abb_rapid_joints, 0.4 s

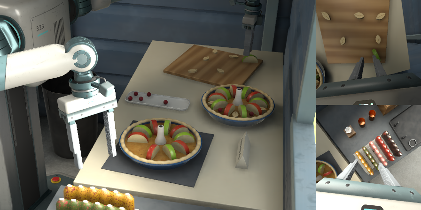R joints 117 65 -103 105 -85 95 -112, 577 -453 219, 15 -9 -99, -50 -87 0, 80. L joints 99 60 -104 62 -83 87 5, 647 624 81, -1 0 -100, -8 100 0, 34. Torso joints 631. Base. Camera 1140 -1304 958, -37 78 -51, 90 43 1
T_ROB_R: MoveAbsJ [117.3,65.4,-102.6,104.7,-85.5,95.4,-112.0], vmax, fine, tool0;
T_ROB_R: g_MoveTo 80.2;
T_ROB_L: MoveAbsJ [99.5,60.4,-104.4,61.9,-82.8,86.9,5.3], vmax, fine, tool0;
T_ROB_L: g_MoveTo 34.3;
Set_torso [631.1];
Set_base [0.0,0.0,0.0];

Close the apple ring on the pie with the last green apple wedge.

T_ROB_L: MoveAbsJ [97.2,58.3,-104.3,52.1,-82.2,86.0,16.7], vmax, fine, tool0;
